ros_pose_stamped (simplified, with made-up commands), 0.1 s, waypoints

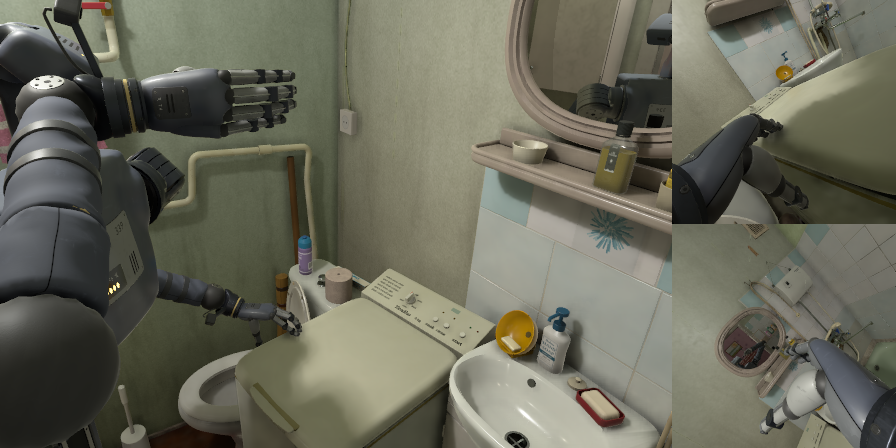R 356 9 1597, 36 93 -5, 93 -36 8, 96, tips 15 -12 123, 21 106 124, 4 106 125, -13 107 122, -28 104 102. L 249 422 835, 50 -9 -86, -86 -11 -49, 96, tips 15 12 123, 22 -107 124, 4 -111 124, -13 -109 121, -28 -104 102. Camera 555 -590 1688, -13 90 -43, 99 14 0
right_pose: {position: {x: 0.3563, y: 0.0093, z: 1.5965}, orientation: {x: -0.580, y: -0.433, z: -0.585, w: 0.367}}
right_gripper: {position: 0.0960}
right_thumb: {thumb_x: 0.0149, thumb_y: -0.0120, thumb_z: 0.1231}
right_index: {index_x: 0.0211, index_y: 0.1056, index_z: 0.1242}
right_middle: {middle_x: 0.0039, middle_y: 0.1063, middle_z: 0.1253}
right_ring: {ring_x: -0.0126, ring_y: 0.1067, ring_z: 0.1216}
right_little: {little_x: -0.0282, little_y: 0.1043, little_z: 0.1022}
left_pose: {position: {x: 0.2488, y: 0.4215, z: 0.8346}, orientation: {x: -0.713, y: 0.650, z: -0.223, w: 0.143}}
left_gripper: {position: 0.0960}
left_thumb: {thumb_x: 0.0154, thumb_y: 0.0119, thumb_z: 0.1231}
left_index: {index_x: 0.0215, index_y: -0.1066, index_z: 0.1239}
left_middle: {middle_x: 0.0040, middle_y: -0.1112, middle_z: 0.1240}
left_ring: {ring_x: -0.0127, ring_y: -0.1094, ring_z: 0.1207}
left_little: {little_x: -0.0281, little_y: -0.1044, little_z: 0.1022}

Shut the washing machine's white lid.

right_pose: {position: {x: 0.3588, y: 0.0109, z: 1.5962}, orientation: {x: -0.581, y: -0.432, z: -0.584, w: 0.366}}
left_pose: {position: {x: 0.2498, y: 0.4224, z: 0.8296}, orientation: {x: -0.715, y: 0.651, z: -0.216, w: 0.132}}
left_thumb: {thumb_x: 0.0150, thumb_y: 0.0120, thumb_z: 0.1231}
left_index: {index_x: 0.0208, index_y: -0.1060, index_z: 0.1242}
left_middle: {middle_x: 0.0039, middle_y: -0.1040, middle_z: 0.1262}
left_ring: {ring_x: -0.0126, ring_y: -0.1069, ring_z: 0.1215}
